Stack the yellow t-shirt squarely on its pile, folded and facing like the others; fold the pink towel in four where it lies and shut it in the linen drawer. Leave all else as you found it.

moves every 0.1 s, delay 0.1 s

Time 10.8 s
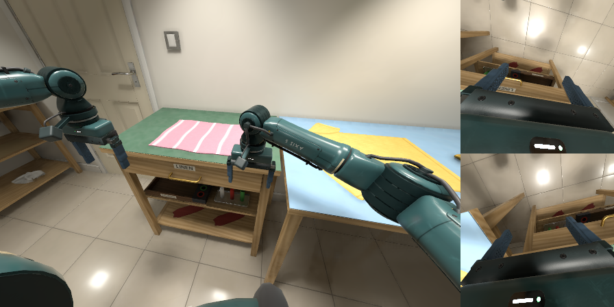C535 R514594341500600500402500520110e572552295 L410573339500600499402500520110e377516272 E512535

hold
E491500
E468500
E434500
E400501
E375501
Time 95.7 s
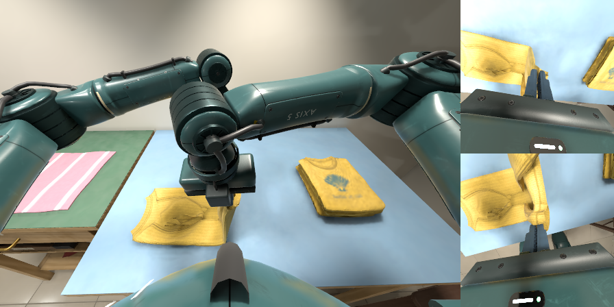C541 R495572296511598517599489500003e561519308 L494573335511599500599489502004e420532307 E500541

R479488499500500498500e476477493 L478488500500500497500
R480493500500500498500 L480492500500500498500
R481497500500500498500 L481497500500500498500
R482501500500501498500 L482502500
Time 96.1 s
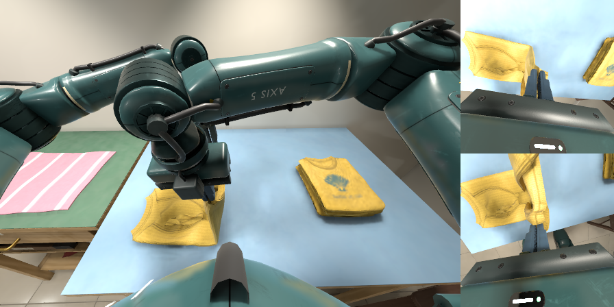C541 R487569296514598517599486500003e554513306 L487569335514599501599486502004e413531304 E500541

R483504500 L483504500500500498500
R485506500501500499500 L485506499
R486507500501500499500 L486507500499500499500
R487508500500500499500 L488509500
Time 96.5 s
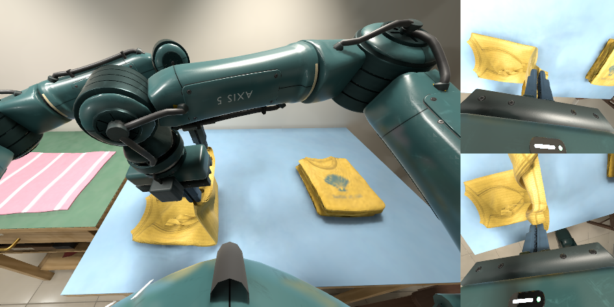C541 R480571295517597517599483499003e543513305 L479571334516599500599484502004e405534301 E500541

R489508500 L490508500500500499500
R494505500 L494505500
R498502500 L498502500
hold
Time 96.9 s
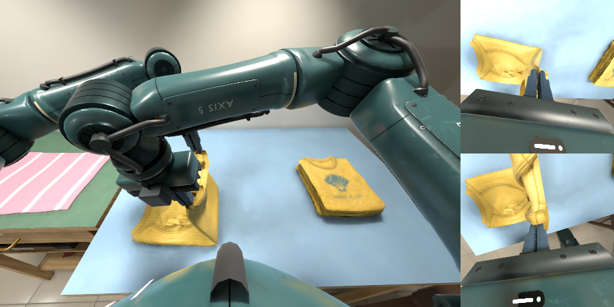C541 R477573295517597517599483499003e540514305 L476574334517598500598483502004e402536299 E500541

hold
hold
hold
R501500500 L501500501 B500501500
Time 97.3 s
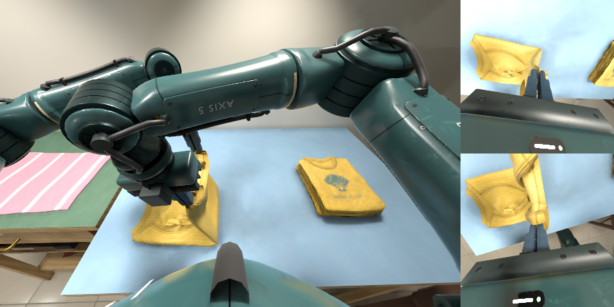C542 R477573295517597517599483499003e540514305 L476574334517598500598483502004e402536299 E500541

R503500501500500499500 L502500501 B499502500
R504500502 L503500502 B498503500
R504500503 L504499502 B497505500
R506500503 L506499503 B497506500
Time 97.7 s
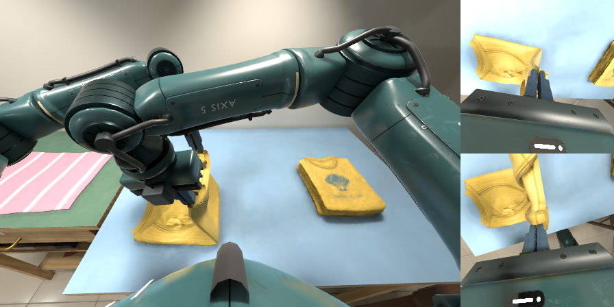C542 R478573296518597517598482499003e541514305 L478574335517598500598483502004e403536300 E500541

R507500503 L507500504 B496507500
R508500504 L508500505 B496508500
R509500505 L510500505 B495510500
R510500505 L510500506 B495511500
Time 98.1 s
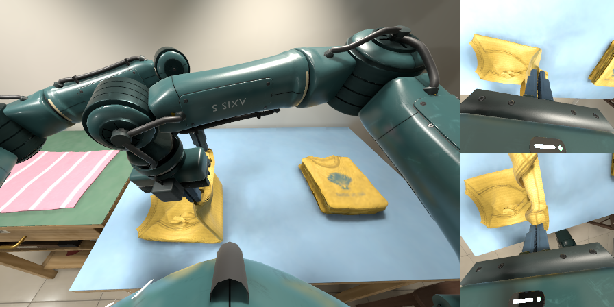C541 R482573298518597517598482499003e545514306 L481573337517599500598483502004e407535302 E500541

R511500506 L511500506 B494511500
R512500507 L512500506 B493512500
R514500507 L514500506 B493513500
R514500506 L514500507 B493514500
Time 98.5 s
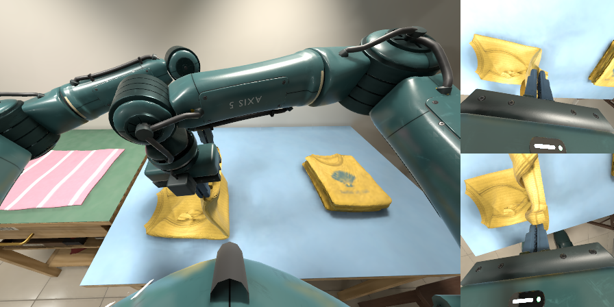C542 R486573300517597517598482499003e550514307 L485574339517599500598483502004e411535304 E500541

R514500508 L514500508 B492514500
R514500508 L514500508 B492514500
R515500507 L515499507 B492515500
R515500508 L515499508e514496504 B492515500
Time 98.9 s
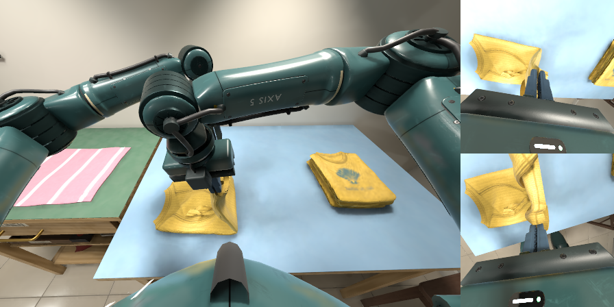C541 R492573303518597517598482499003e556515307 L491574342517599500598483502004e418535306 E500541

R515500508 L515500509e516494504 B492516500
R515499508 L515500508 B492516500
R516500508 L515500508 B492515500
R515499508 L515499508 B492515500
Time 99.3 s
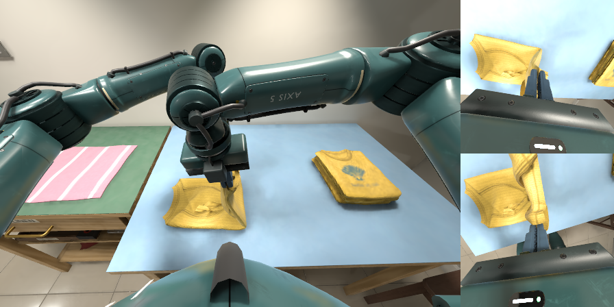C542 R498572307518597517598482499003e563515307 L498573346517599500599483502004e425533308 E500541

R515500507 L516500507 B492515500
R514500508 L515500507 B492514500
R513500507 L513500507 B493513500
R513500506 L513500507 B493513500
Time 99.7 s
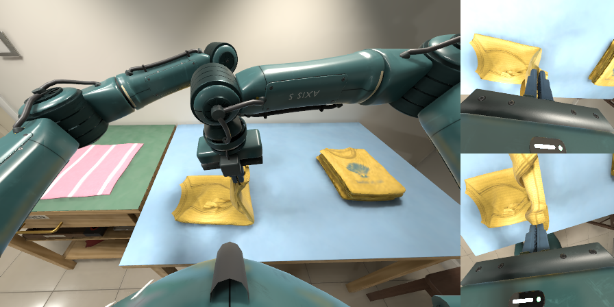C542 R505573310518597517598482499003e570515307 L504573349517599500598483502004e432532310 E500541

R512500506 L512500507 B493513500
R512500506 L511500506 B494512500
R511500506 L511500505 B495511500
R510500506 L510500505 B495509500
